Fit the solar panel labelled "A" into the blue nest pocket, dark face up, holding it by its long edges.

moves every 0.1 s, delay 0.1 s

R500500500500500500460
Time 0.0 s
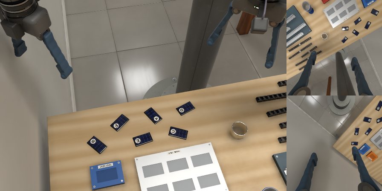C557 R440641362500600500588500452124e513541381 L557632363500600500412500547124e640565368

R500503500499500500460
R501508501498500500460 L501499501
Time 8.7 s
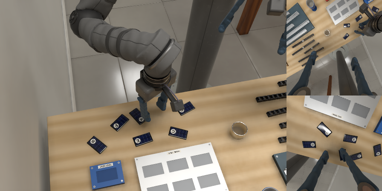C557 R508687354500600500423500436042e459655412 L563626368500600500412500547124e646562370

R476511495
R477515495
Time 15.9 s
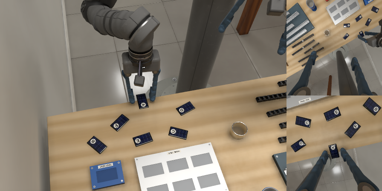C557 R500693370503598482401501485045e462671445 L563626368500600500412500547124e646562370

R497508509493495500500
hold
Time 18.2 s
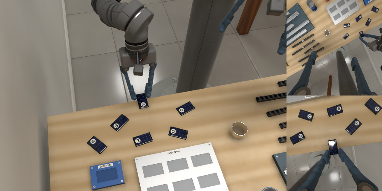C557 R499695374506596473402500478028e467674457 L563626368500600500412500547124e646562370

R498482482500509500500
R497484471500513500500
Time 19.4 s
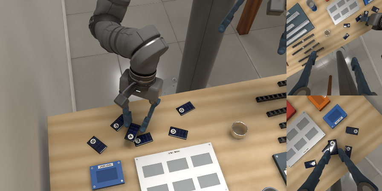C557 R495685338489596475409500541028e473666417 L563626368500600500412500547124e646562370

R496497464499527500500
R495498467499527501500
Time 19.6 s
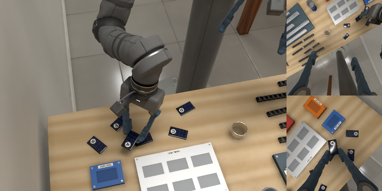C557 R495685334487596477414500551028e475665414 L563626368500600500412500547124e646562370

R496499469500527501500
R496499472500527500500e521487473
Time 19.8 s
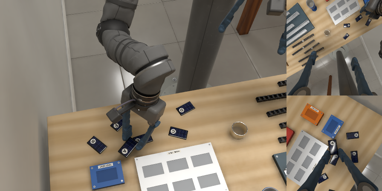C557 R494684328483596479422500563028e479664409 L563626368500600500412500547124e646562370

R496500474499527500500e522487475
R496500476499526500500e523488477
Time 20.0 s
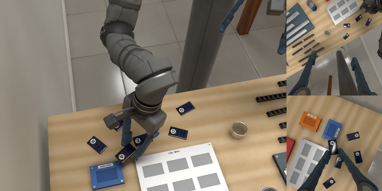C557 R494684324480596482432500573028e482662405 L563626368500600500412500547124e646562370

R496501478499526501500
R496502480500526501500
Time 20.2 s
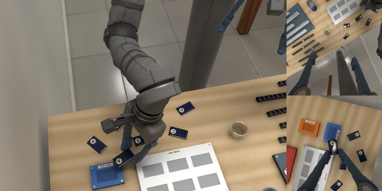C557 R493684320478596485443500582028e485660401 L563626368500600500412500547124e646562370

R497504482500525501500
R497505484499523500500
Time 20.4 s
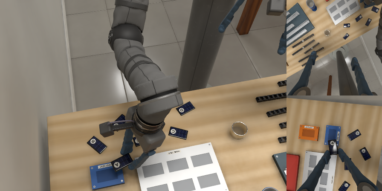C557 R492685316475596489458500591028e491657396 L563626368500600500412500547124e646562370

R498506488499518500500
R499506492499513500500
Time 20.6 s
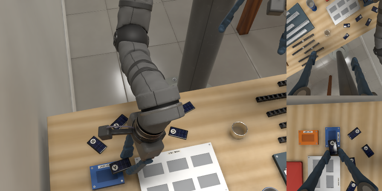C557 R492685314474596492467500594028e493656395 L563626368500600500412500547124e646562370

R500505496
R500503498
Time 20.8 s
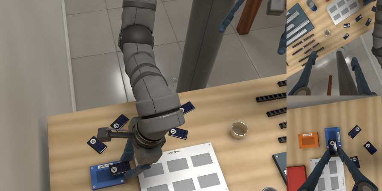C557 R491686312474596493475500597028e496655393 L563626368500600500412500547124e646562370

hold
hold
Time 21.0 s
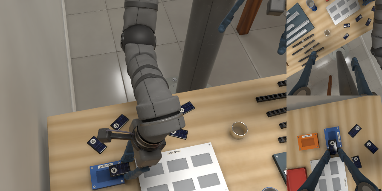C557 R491687312474596494478500598028e497655393 L563626368500600500412500547124e646562370

hold
hold
hold
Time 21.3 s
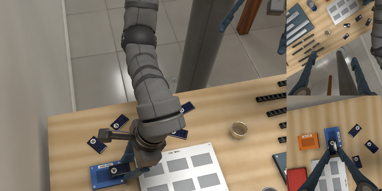C557 R491687312474596494478500598028e498655393 L563626368500600500412500547124e646562370

R500504500
R500507501500501501500
R500511501
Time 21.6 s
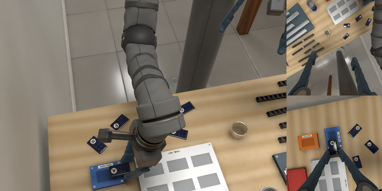C557 R491687312474596494478500598028e498655393 L563626368500600500412500547124e646562370

R500513501
R500512501
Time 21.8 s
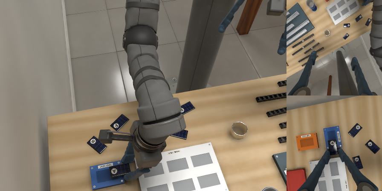C557 R491689312473596494479500598028e499656393 L563626368500600500412500547124e646562370

R499511500
R499508500
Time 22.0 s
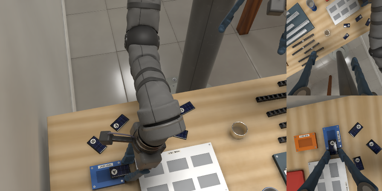C557 R491691312473596494479500598028e500656394 L563626368500600500412500547124e646562370

R499506500
hold
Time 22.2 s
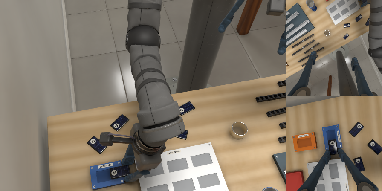C557 R491692312473596494479500598028e500657395 L563626368500600500412500547124e646562370

R500502500
hold
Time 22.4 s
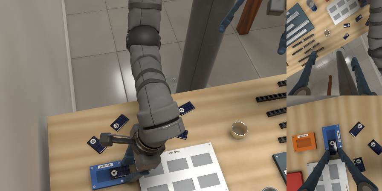C557 R491693312473596494479500598028e501657395 L563626368500600500412500547124e646562370

hold
hold
R500501500500500500510
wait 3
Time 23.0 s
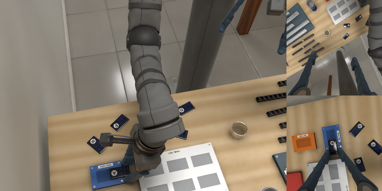C557 R491693312473596494479500598028e501657395 L563626368500600500412500547124e646562370

hold
hold
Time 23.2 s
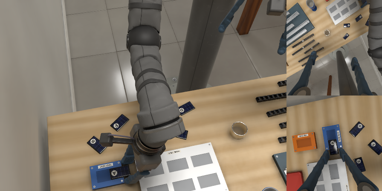C557 R491693312473596494479500598038e501657395 L563626368500600500412500547124e646562370

R499499501
R498496500
R493492499500500502500
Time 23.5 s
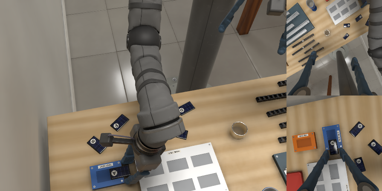C557 R491693312473596494479500598038e501657395 L563626368500600500412500547124e646562370

R486487497499500505500e489495496
R481488496499500507500e488496497
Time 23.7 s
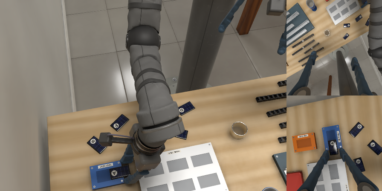C557 R491692312472596494479500598038e500657395 L563626368500600500412500547124e646562370

R479493495498500508500
R483499496499500507500
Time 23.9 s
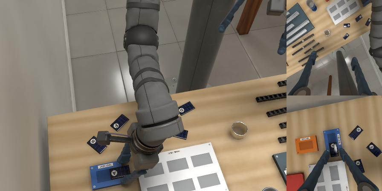C557 R488690312469595493479500598038e498656394 L563626368500600500412500547124e646562370

R488504497499500505500
R494505499
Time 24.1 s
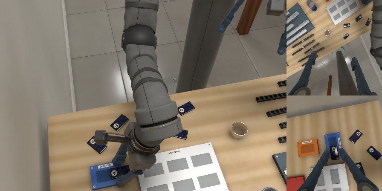C557 R485689311465594493479500598038e498656394 L563626368500600500412500547124e646562370

hold
hold
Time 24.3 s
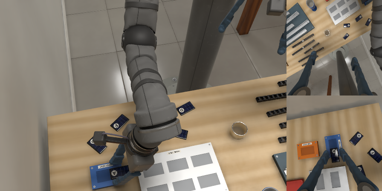C557 R484690310464593492479500598038e498656394 L563626368500600500412500547124e646562370

hold
R499502500500500500490
R499502500500500500490
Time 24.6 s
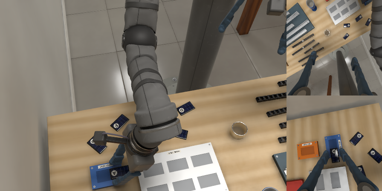C557 R484690310463593492479500598038e498656394 L563626368500600500412500547124e646562370

R499502500500500500490
R499502500500500500488
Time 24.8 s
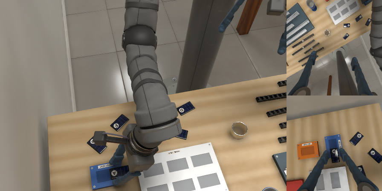C557 R484690310463593492479500598032e498656394 L563626368500600500412500547124e646562370

hold
hold
